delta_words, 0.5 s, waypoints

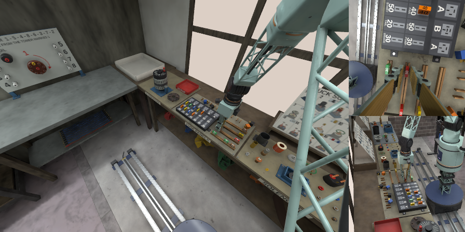R 319 681 511, 0 100 0, 72 0 69, 21. Base. Camera 710, 0 74 67, 100 0 0

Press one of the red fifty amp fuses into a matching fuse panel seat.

R up 1 tipaway 0 close 21 B500500500
